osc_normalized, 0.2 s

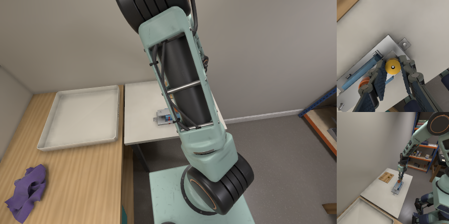R 421 -63 90, 0 1 -100, -47 -88 -1, 25. Base. Camera -10 122 713, 55 -10 -83, -19 -98 0

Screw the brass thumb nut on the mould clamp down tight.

[0.005, -0.003, 0.000, 0.000, 0.000, 0.000, 1.00, 0.000, 0.000, 0.000]
